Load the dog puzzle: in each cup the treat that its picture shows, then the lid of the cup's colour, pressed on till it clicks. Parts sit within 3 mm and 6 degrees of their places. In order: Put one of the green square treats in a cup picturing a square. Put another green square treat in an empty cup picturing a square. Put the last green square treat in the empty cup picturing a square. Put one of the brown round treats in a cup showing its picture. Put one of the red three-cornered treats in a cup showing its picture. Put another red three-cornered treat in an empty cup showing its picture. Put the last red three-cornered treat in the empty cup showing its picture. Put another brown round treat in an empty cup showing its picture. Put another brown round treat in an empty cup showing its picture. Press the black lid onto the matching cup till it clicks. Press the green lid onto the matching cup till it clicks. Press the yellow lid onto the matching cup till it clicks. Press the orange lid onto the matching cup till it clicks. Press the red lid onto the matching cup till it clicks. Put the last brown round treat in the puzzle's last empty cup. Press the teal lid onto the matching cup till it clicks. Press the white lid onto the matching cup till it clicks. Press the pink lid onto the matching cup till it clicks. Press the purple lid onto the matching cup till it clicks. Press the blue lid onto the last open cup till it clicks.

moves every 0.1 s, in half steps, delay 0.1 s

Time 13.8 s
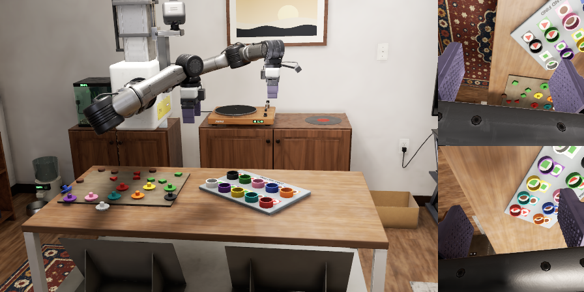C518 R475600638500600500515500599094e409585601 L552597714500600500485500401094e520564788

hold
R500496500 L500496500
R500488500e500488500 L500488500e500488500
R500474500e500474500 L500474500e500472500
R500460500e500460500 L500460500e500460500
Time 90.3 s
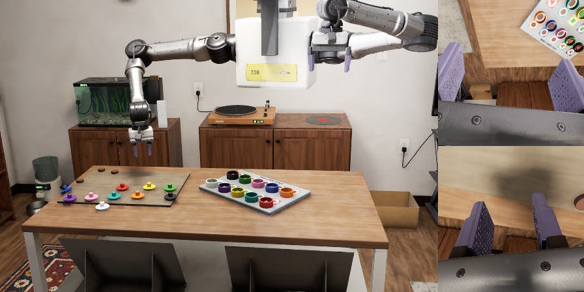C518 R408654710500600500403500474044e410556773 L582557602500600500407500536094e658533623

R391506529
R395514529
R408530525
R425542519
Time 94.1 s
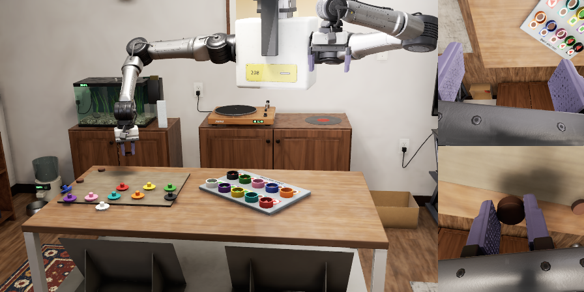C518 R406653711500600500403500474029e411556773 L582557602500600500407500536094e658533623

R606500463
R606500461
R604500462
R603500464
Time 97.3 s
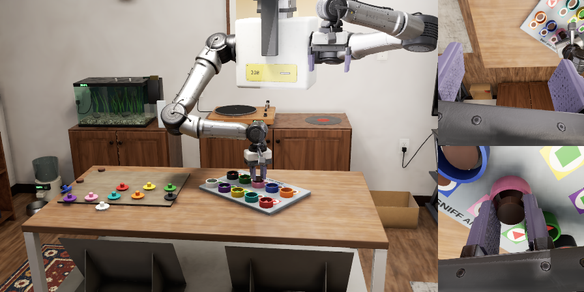C518 R533668665500600500403500474029e455612689 L582557602500600500407500536094e658533623

hold
R500502500
hold
hold
R500500500500500500512
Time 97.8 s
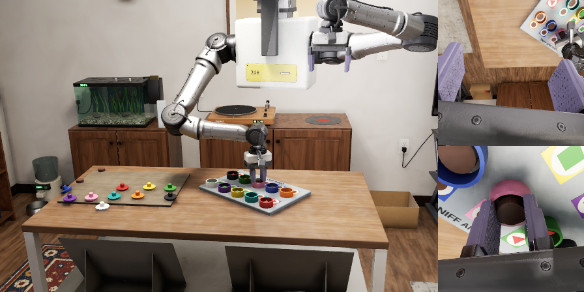C518 R533669665500600500403500474029e455613690 L582557602500600500407500536094e658533623

hold
hold
hold
hold
hold
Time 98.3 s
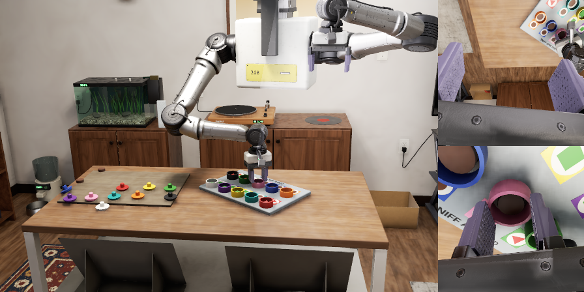C518 R532669665500600500403500474041e455613690 L582557602500600500407500536094e658533623

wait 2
R498480499
R493460501500500500504
R474442507
R452436517
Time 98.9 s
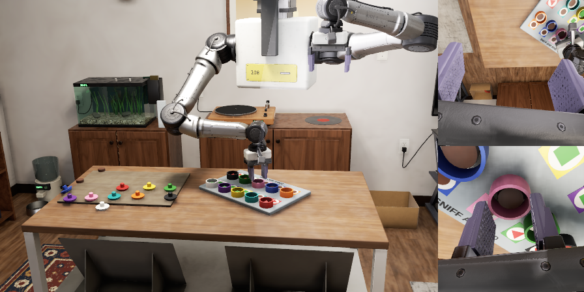C518 R531664666500600500403500474041e452610689 L582557602500600500407500536094e658533623

R427444526
R409462532e417456546
R399482537502500501500e412454562
R396492538
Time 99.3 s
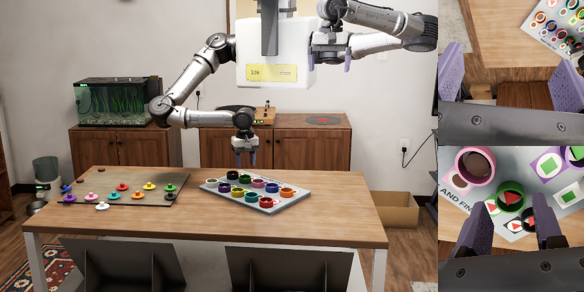C518 R513653672500600500403500474045e436601698 L582557602500600500407500536094e658533623

R396498538
R394500537
R396502538
R396502538
